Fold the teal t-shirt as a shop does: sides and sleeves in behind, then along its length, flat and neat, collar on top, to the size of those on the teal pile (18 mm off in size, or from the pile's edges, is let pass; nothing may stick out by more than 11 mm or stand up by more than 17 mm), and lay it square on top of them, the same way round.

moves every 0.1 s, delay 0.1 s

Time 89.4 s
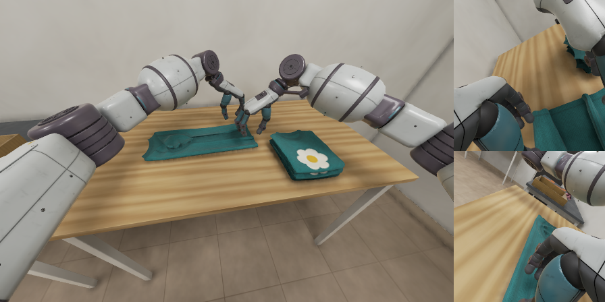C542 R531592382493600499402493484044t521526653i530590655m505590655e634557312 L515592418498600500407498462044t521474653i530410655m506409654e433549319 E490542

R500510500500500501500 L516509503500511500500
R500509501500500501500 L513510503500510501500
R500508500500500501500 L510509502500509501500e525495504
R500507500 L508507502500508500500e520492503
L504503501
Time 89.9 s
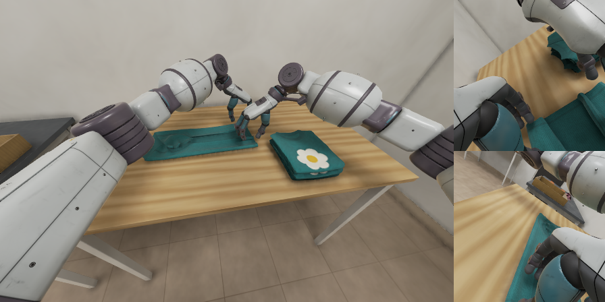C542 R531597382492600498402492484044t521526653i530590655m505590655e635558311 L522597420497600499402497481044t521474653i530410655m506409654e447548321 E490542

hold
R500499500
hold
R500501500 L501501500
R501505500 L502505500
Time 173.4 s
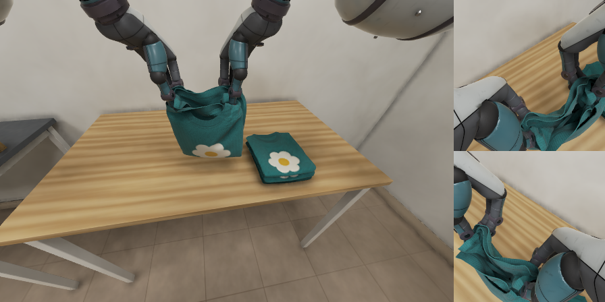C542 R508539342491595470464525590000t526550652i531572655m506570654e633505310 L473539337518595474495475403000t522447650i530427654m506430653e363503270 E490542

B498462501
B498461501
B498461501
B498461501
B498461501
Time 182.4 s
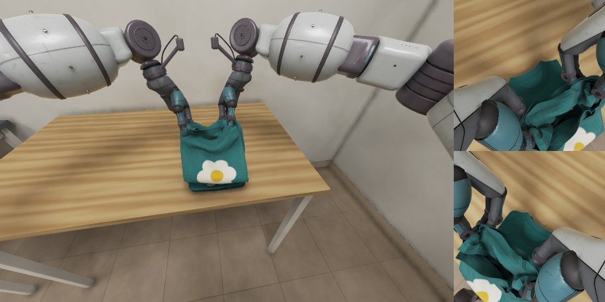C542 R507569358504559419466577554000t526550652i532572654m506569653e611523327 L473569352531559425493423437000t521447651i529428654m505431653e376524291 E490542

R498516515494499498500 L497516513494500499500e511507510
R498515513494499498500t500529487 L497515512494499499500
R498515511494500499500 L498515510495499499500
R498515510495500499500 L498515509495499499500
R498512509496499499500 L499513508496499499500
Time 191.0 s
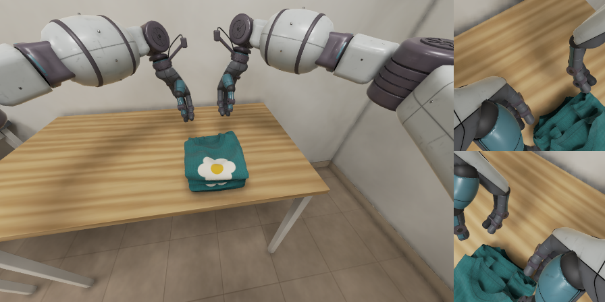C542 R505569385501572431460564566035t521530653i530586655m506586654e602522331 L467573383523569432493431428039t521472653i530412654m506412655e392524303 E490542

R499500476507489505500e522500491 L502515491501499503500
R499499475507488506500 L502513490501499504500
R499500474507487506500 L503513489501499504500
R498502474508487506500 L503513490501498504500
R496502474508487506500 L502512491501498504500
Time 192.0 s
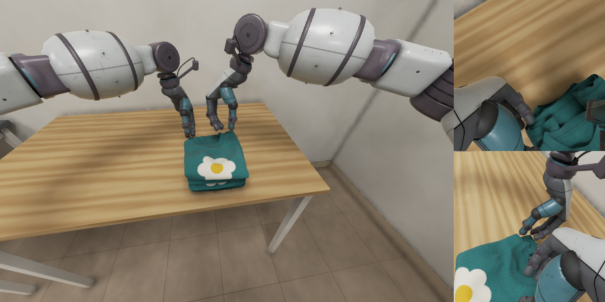C542 R501571358511592461420531551035t521530653i530586655m506586654e621526322 L469585373517574435505433426040t521472653i530412654m506411655e388524299 E490542

R489507476508485507500 L501502493
R487507477508485506500 L501500492
R487508478508486506500e504506498 L501500491
R486508479508487506500 L502500489e496496497
R486508481508487506500 L502500489
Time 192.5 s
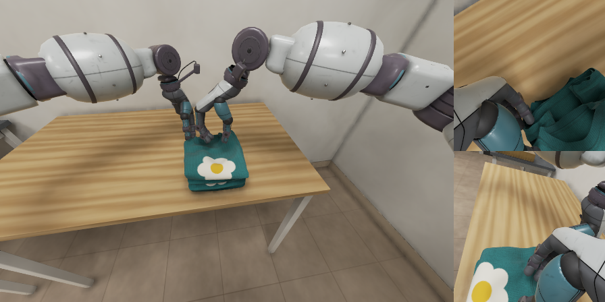C542 R495574346508598480406514530035t521530653i530586655m506586654e624530321 L470586369517574435505433426040t521472653i530412654m506412654e385523298 E490542

R486508483507488506500 L502501488
R486510484506489505500 L502502489
R486509486506490505500 L502502489
R486508488506490505500 L502502489
R488508490505491504500 L502502490
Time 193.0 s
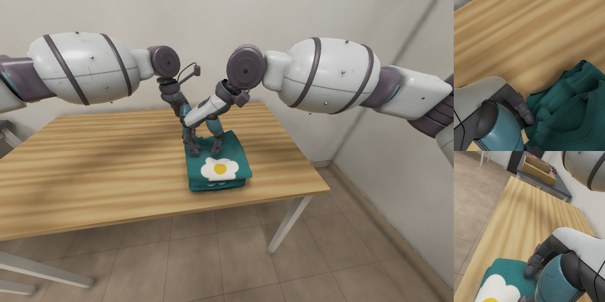C542 R487578339502600494401502513035t521530653i530586655m506586654e623535322 L471586364516574435506434425040t521472653i530412654m506412654e383523296 E490542

R490506491504493503500 L502502492
R494504495502496502500 Li500499500
Li500499501
R500500500500500500500
hold
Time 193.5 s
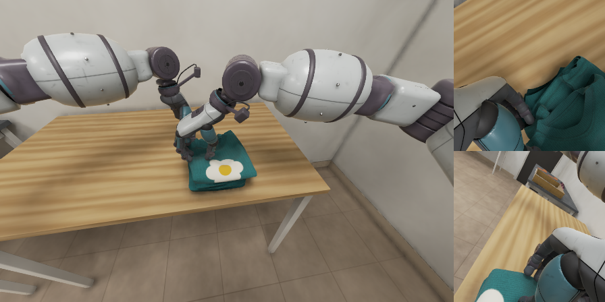C542 R483581335497600500400497502035t521530653i530586655m506586654e621538323 L471586361516574435506434425039t521472653i530412655m506412654e381523294 E490542

hold
Li500498500
hold
hold
Li501498500
hold
hold
Li500498500
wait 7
Li499498501
hold
hold
hold
Li500498500
hold
hold
Lm501499501
hold
hold
hold
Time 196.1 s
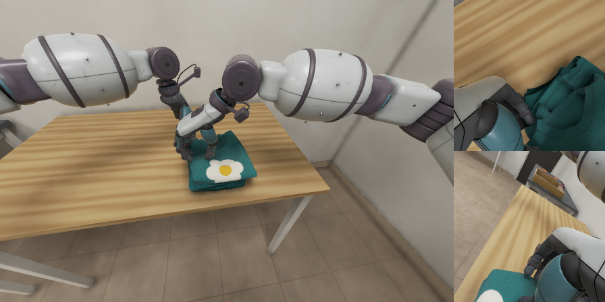C542 R483581335497600500400497502035t521530653i530586655m506586654e621538323 L471586360517574435506434425040t521472653i530412654m506412655e381523295 E490542

Li501498500
Lm500500499
Li500497500
R500499500500501500500t500499500i500501500m500501500 Lt500498500i500500501m499502500
R502496501499508498500 L500502500501500500500i499500500m499500500
R505492501497515497500t500498500i500501500e504486498 L500502499503499500500t501491498i500505499m500503499
R507489501497518496500e503483498 L500503499504499501500t502481495i500511497m500506498
R508489501497518496500i500501500m500501500e502484498 L500502499504500501500t502480495i500512497m500507498
R509491502497518496500e502485498 L501502500503500500500t502478493i500514496m500508498
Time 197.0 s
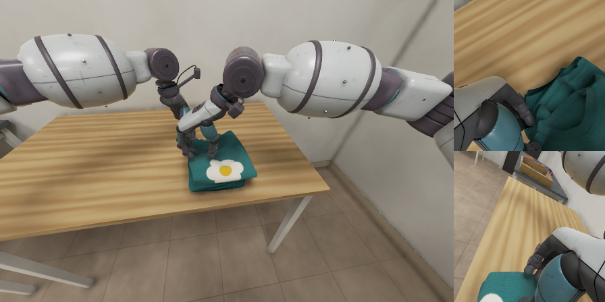C542 R485577336502600496403503524038t521529653i530587655m506587654e623532322 L471587360516577439507437423019t523458650i530421652m506417653e380523293 E490542

R509491502497518496500t501498500i500502500m500502500e502485498 L501502500503500500500t501488497i500508498m500506499
R510491502497518496500 L500502501504500501500t500494499m500504500
R511492502497519496500m500502500 L500501500504499501500t501493498i500507499m500504500
R512493502497519496500t500499500 L500502500504499500500t501491497i500509498m500505499
R512494503497518496500t500499500i500501500 L500502500504500500500t501490497i499510498m500505499
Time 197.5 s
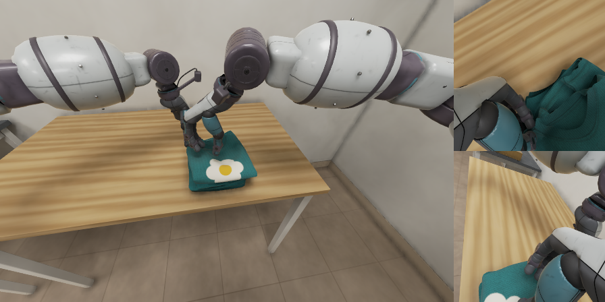C542 R491573336506599488417512555042t522527653i530589655m506590654e624525321 L471588361516581444508443419002t523448648i530427652m506425652e378522292 E490542

R513495503497518495500 L500502501504500501500t501488496i499511497m500505499
R514495503497518495500t500498500i500502500m500501500e501487498 L500502501504500501500t501486495i499512496m501505499
R515495502497518496500e501487497 L500501500503500501500t502484494i500513495m501505499
R515495502497518496500m500502500e502489497 L499501500503499501500t502483494i500514495m501505499
R516496503496518496500e501490497 L500502501503499500500t502482493i500516495m500506498
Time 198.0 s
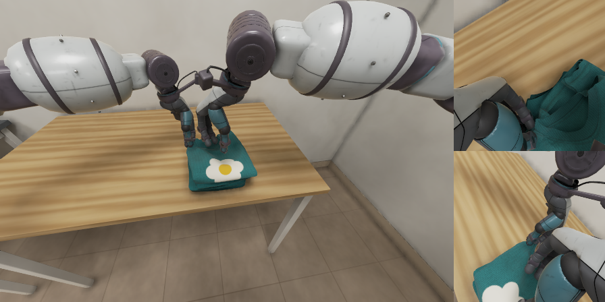C542 R499570337508597479442522578045t521525653i530591655m506591654e625520319 L471589361515585450509448415000t523448649i530427653m506428652e377522291 E490542

R517497504496518495500t500499500i500501500 Lt502481492i499517494
R518498503497518495500 L500502501t502480491i499518493m500507497
R518498503497518496500t500498500i500502500m500501500 Lt502477490i499519492m500508497
R519499504497518496500
R519499504496517496500
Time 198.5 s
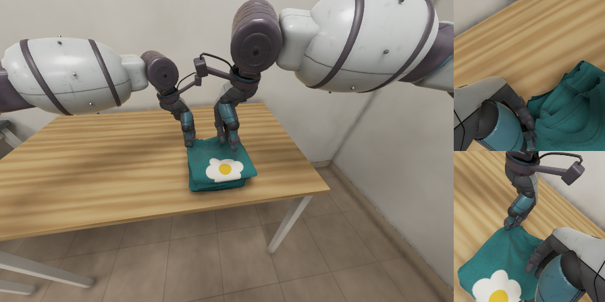C542 R508569339506595469473531591049t521524653i530593655m506593654e627517317 L471589362516586452509450414000t523448650i530428653m506430652e376522290 E490542

R519500504494516499500 Li500520492m501507497
R520501504492515502500e516502489 Lt503477490
R520502504492515504500 Le501496500
R519502504492515504500 Li498520492
R517503503492515505500 Lt503477490i498521492m500502500
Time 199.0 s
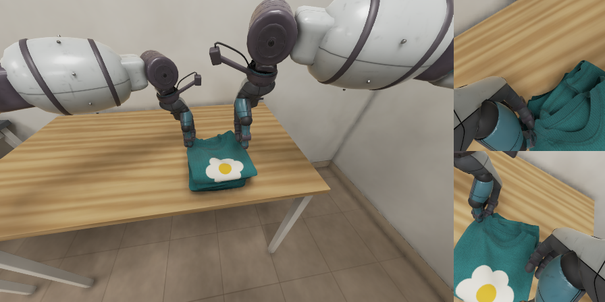C542 R518569340493590457500543590050t521523653i530594655m506593654e635518312 L471590362516586452509450414000t522446650i531428654m506437650e377522290 E490542

R516505502491515505500 L500503499
R515503503491515505500
R514504503491515505500 Lt504476489i499522491m500502499
R514506502491514505500
R514506502492515504500
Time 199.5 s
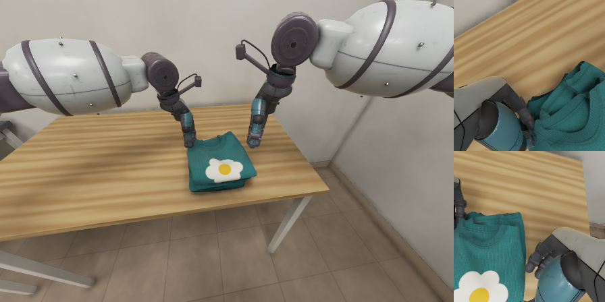C542 R525571341473581449518557580050t521523653i530594655m506593654e642523306 L471590362516586452509450414000t522446650i530428654m506438650e376522290 E490542

R512506501492515504500
R511507501491515505500
R510507501491515505500
R509507500492515505500
R509508499492515505500
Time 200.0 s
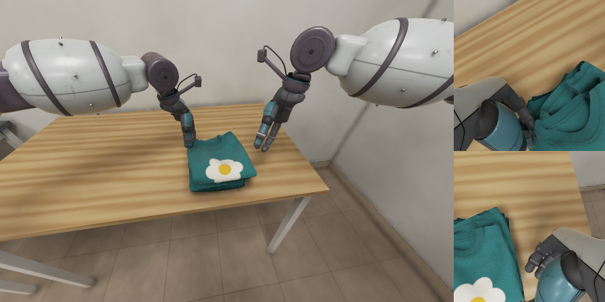C542 R531574342449568447534572561050t521523653i530594655m506593654e651529298 L471590362516586452509451414000t522446650i531428654m506438650e376522290 E490542

R508509499491515505500
R507510499491515505500
R505510499492514505500
R505510499492515504500
R504510498491515504500
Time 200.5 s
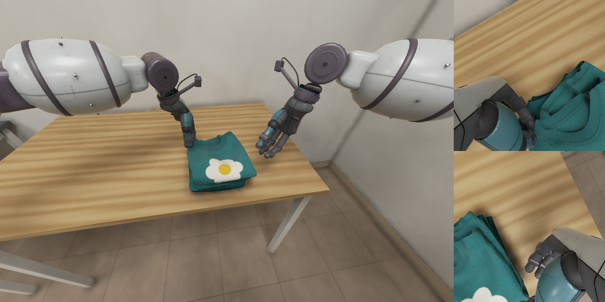C542 R534579341430555455541583537050t521523653i530594655m506593654e657533291 L471590362516586452509451414000t522446650i531428654m506438650e376522290 E490542

R503511498491515505500
R501512498492514505500e510503487
R499513498495511505500
R497513498497508504500
R497514499498507504500
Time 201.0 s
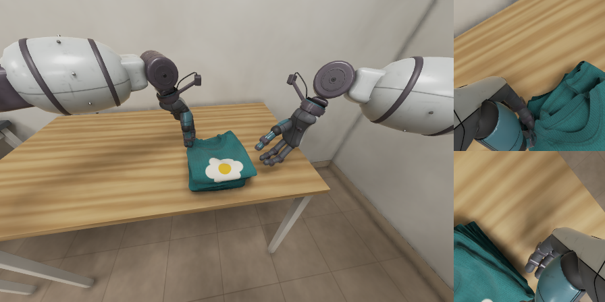C542 R534583340416542467539591516050t521523653i530594655m506593654e661535285 L471589362516586452509451414000t522446650i531428654m506438650e376521290 E490542

R497515499499506505500
R496515499499506505500
R496514499499506504500
R498508500
hold
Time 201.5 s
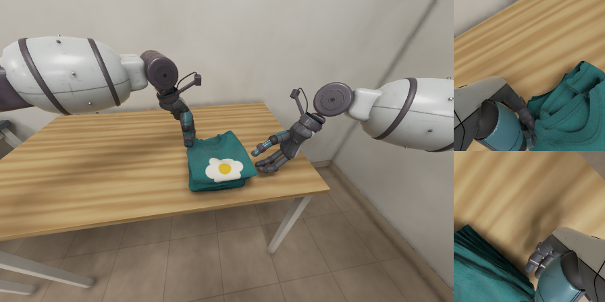C542 R531590340410535475534594510050t521523653i530594655m506593654e663538282 L471589362516586452509451414000t522446650i531428654m506438650e376522290 E490542

R500500500
hold
hold
R497501501 L500501500
R494501502 L500500500
R493501502 L500499501
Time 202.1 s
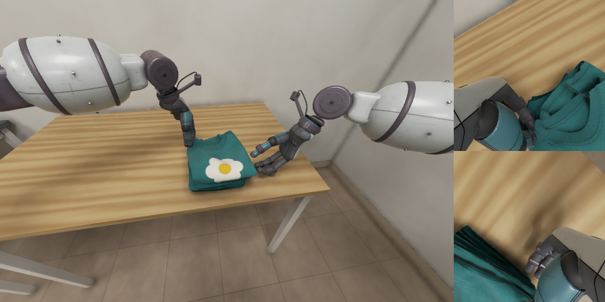C542 R530591340409535476534594509050t521523653i530594655m506593654e662538283 L471589362516586452509450414000t522446650i531428654m506438650e376522290 E490542

R494501501 L500498501
R495500500500501500500 L500498502
R495500499500502500500 L500498503
R495500499500502500500 L499499504
R495500498500502501500 L499500504
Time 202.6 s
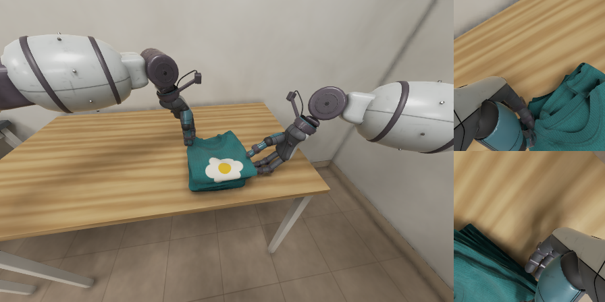C542 R527591340409535478534594509050t521523653i530594655m506593654e661538284 L471588363515586452509450414000t522446650i531428654m506438650e377521291 E490542

R496500498500502500500 L499500505
R497500498500502500500 L499500504
R496500499500502500500 L499500504
R496501499500502500500 L499500504
R495500499500502500500 L499500504
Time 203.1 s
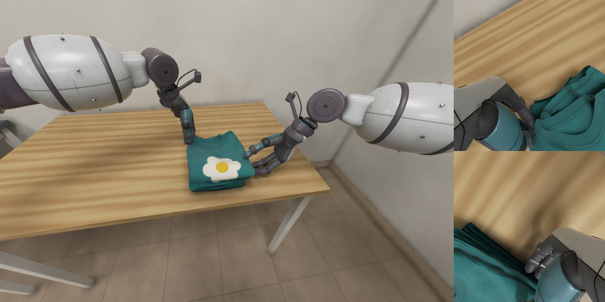C542 R525591339408535481534594507050t521523653i530594655m506593654e661538285 L471588365516586452509450414000t522446650i531428654m506438650e378522291 E490542

R496500498500502500500 L499500504
R496500498500502500500 L499500504
R496500499500502500500 L499500504
R496500499500502500500 L500500504
R496500499500502500500 L500500503
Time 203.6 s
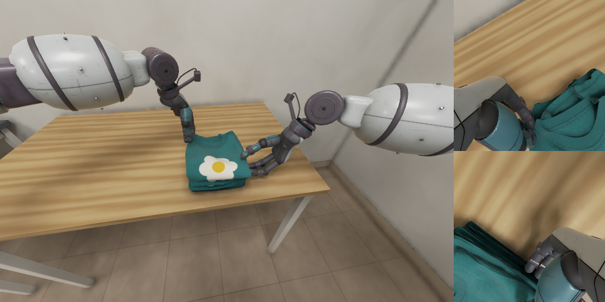C542 R523591339407535485534594506050t521523653i530594655m506593654e660538285 L470588367516586452509450414000t522446650i531428654m506438650e379522292 E490542

R497500499 L500500502
hold
hold
hold
R504499503t500501500i500499500m500499500 L499500502499500500500
R508498505i500498500 L499500504e504497503
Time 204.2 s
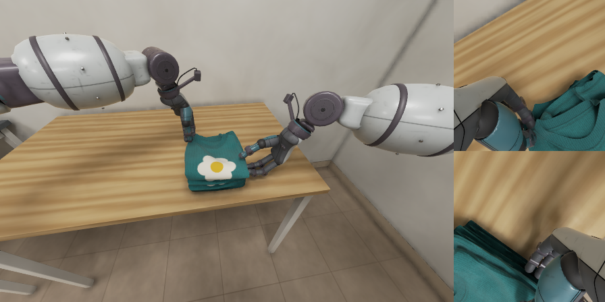C542 R523591339407535485534594506050t521523653i530593655m506593654e661538285 L470588368516586451509450414000t522446650i531428654m506438650e379522293 E490542

R511498506t500503500e504496494 L500500505498501500500
R511498506t500507500i500496500m500498500 L500499504498501500500
R510498506t500499500i500499500m500501500 L499499504498500500500
R509498507t500503500i500496500m500498500 L498499505
R506497512500499498500t500498500i499500500 L499500505498500499500
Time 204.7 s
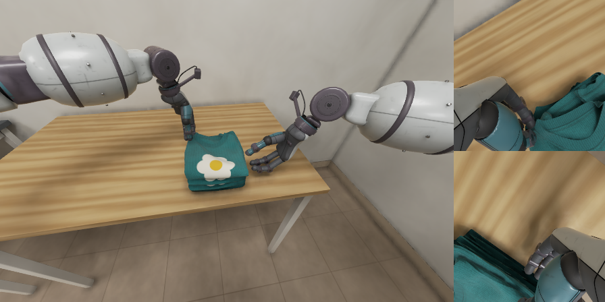C542 R528589342407535486534594506044t521526653i530590655m506592654e662537283 L470588371515584449509447416000t522446650i531428654m506438650e381522294 E490542

R502496517501498496500t500500501m500499500 L499500505
R499495518501497495500t500499500i500501500m500499500 L499500505498500500500
R499494518501497495500t500501500i500499500 L499500504498500500500
R498494518501497495500t500503499i500498499 L499500504498500500500
R497495517501497495500t501506499i500496499m500499500 L499499504
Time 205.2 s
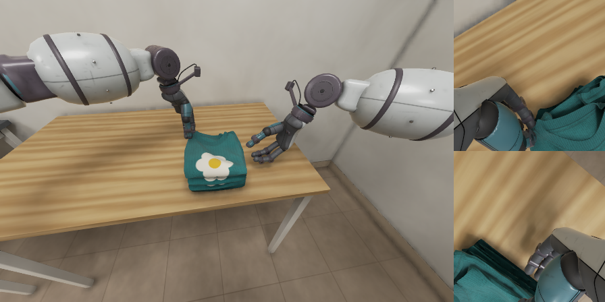C542 R529587352411542481541591509041t521527653i529589654m506590654e657536290 L469587373516582445508444418000t522446650i531428654m506438650e383522296 E490542

R495495517502496495500t500499500i500501500m500501500e486493518 L499499505498500500500
R495495517502497495500t500502500i500499500m500499500e486491517 L499500505498500499500
R494494516501497495500t500499501i500501501 L500500505498501499500
R493495515501497495500t500501500m500499500 L499499505
R491495515502497495500t500507499i500496500m500498500 L499499504499500500500
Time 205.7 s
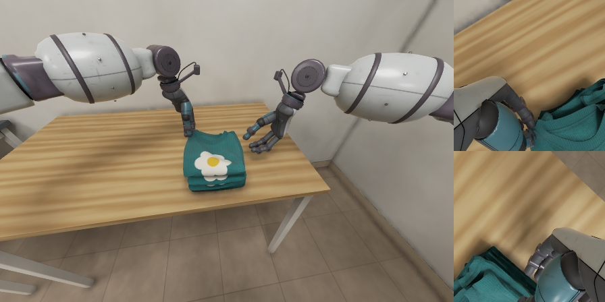C542 R526585359416550477548587513039t522529653i529588655m506589654e651533298 L469587375516580443507441420000t522446650i531428654m506438650e385523298 E490542

R490494514502497495500t500501500i500498500 L499499504498500500500
R489494513501497495500t500502500i500497499m500499500 L499500505498500500500
R490495512501497496500t500497501i500501500m500499500 L499500505498500500500
R494497507501498497500
R498498503
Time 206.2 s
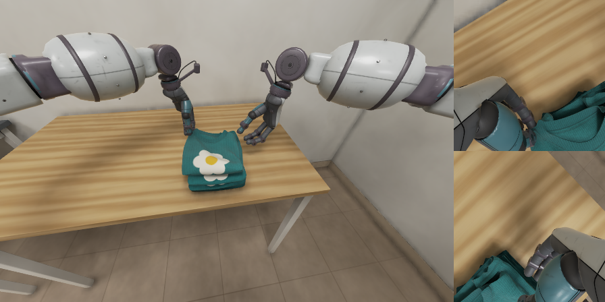C542 R522583366423557474554582519035t522531653i529586654m506587654e641530308 L468587377516578440507438422000t522446650i531428654m506438650e388524299 E490542

hold
hold
hold
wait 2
R497501501501502496500
R494501503502504492500i500499500m500499500
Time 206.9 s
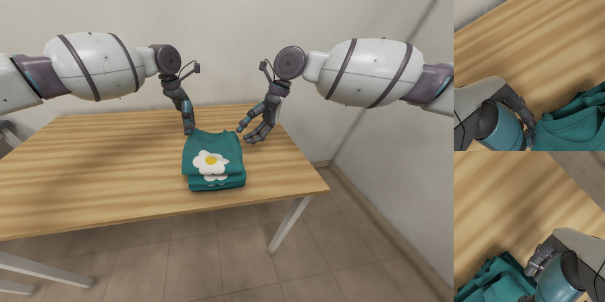C542 R521582367423558474555582519036t522530653i529586655m506587654e641530308 L468587377516578440507438421000t522446650i531428654m506438650e388523300 E490542

R491501503503505491500e484486512
R491502503503505490500e484488512
R492501504503505490500e482489513
R493502504503505490500
R492502504503505490500t500501500
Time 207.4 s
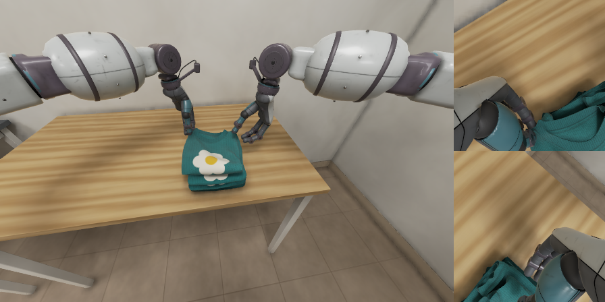C542 R518583369432572484570569517035t522530654i529585654m506586654e632523315 L468586377516578440507438421000t522446650i531428654m506438650e388523300 E490542

R492502503502504491500i500499500m500499501
R493502502501502494500t500503499m500500501
R495505500501501497500t500507499i500496500m500499500
R496506499t500501500i501500500
R496505499500500499500t500504499i500497499m500497499
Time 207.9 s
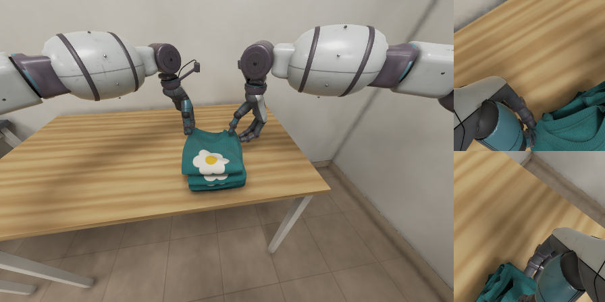C542 R515586370440580489578561515029t522535653i529583655m506585655e625521319 L468586377516578440507438421000t522446650i531428654m506438650e388523300 E490542

R497503500500500500500t500499500i500499500m500499500
R499502500500500502500t500502500i500496500m500496500
R501501500499500503500m500496501
R501501500499500503500t500504499m500499499
R500502500t500499500i500500501m500499500
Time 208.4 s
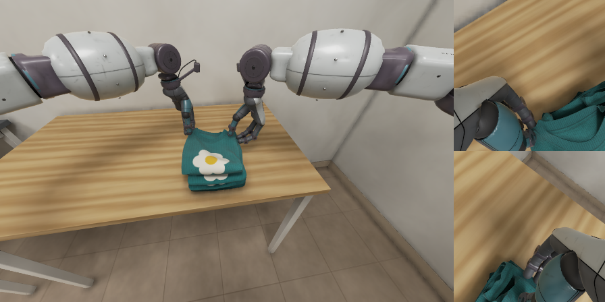C542 R514587370439578489577563514023t522536653i530579654m506580655e626522319 L468586377516578440507439421000t522446650i531428654m506438650e388523300 E490542

R500502500500500503500t500502500i500497500m500497500
R500502500500500503500t500501501i500495500
R501502500499500503500t500502501i500494500m500496501
R500502500499500503500t500503500i500496500m500496500
R500502501499500503500t500504500i500496500m500495500
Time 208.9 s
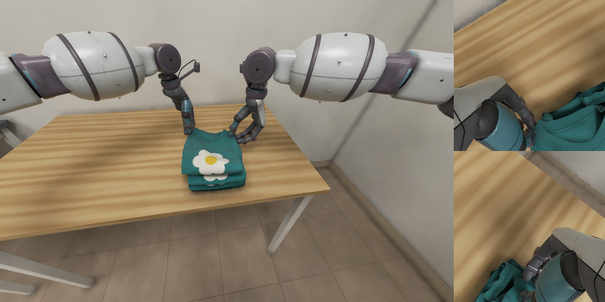C542 R514588370435575488574566514016t522539653i530574655m506576655e628524318 L468586377516578440507439421000t522446650i531428654m506438650e388523300 E490542

Rt499505500i500497500m500495500
R500501500500500502500i500496500m500495500
R499501500500500503500t500504500i500494500m500495500
R499501500500500503500t500505500i500494500m500495500
Rt500505500i500494500m500495500
